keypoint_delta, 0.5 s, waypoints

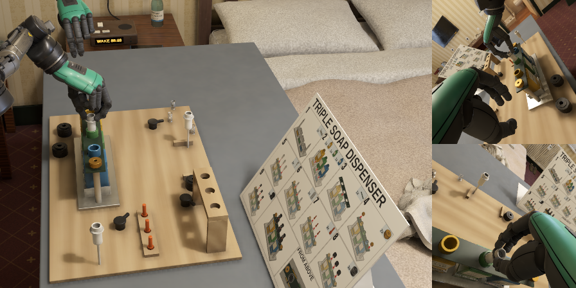R -249 733 1173, 3 100 -3, 100 -3 5, 13, tips 15 33 125, 24 60 125, 6 63 126, -10 41 61, -22 40 55. L -323 698 1416, 18 95 -24, -35 30 89, 28, tips 15 -25 124, 24 -68 125, 7 -68 125, -10 -40 66, -21 -39 60. Base. Camera 902, 2 56 82, 100 -4 0

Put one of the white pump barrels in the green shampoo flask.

R500514501514499500488500499t500506498i500498499m500496498r500499501l500500500 L500500500502499496498501504t500500500i500500500m500500500r500500500l500500500 B500500500
